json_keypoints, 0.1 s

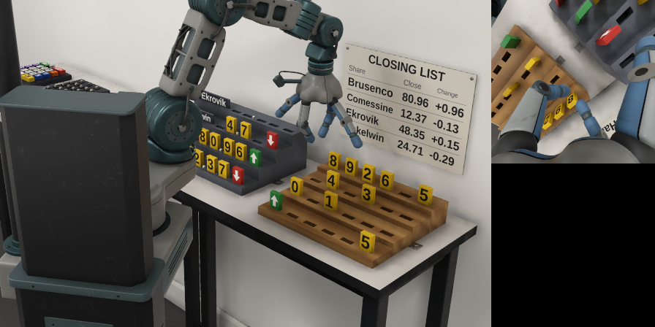R 487 -331 105, 4 1 -100, 82 -58 2, 22, tips 0 -20 158, 124 0 138, 0 21 158, -124 0 138. Base. Camera -1149 -449 764, 90 16 -41, 18 -98 1
{"arm": {"points": [482.2, -332.3, 225.0, 469.4, -318.9, 104.6, 503.7, -343.1, 105.6], "thumb": [0.0, -20.3, 157.7], "index": [123.9, 0.0, 137.8], "middle": [0.0, 20.7, 157.9], "ring": [-123.9, 0.0, 137.7]}, "base": [0.0, 0.0, 0.000]}

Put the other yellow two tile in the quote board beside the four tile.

{"arm": {"points": [462.8, -383.1, 215.9, 450.1, -368.8, 95.6, 484.2, -392.8, 96.4], "thumb": [0.0, -20.2, 157.7], "index": [123.9, 0.0, 137.7], "middle": [0.0, 20.4, 157.8]}}
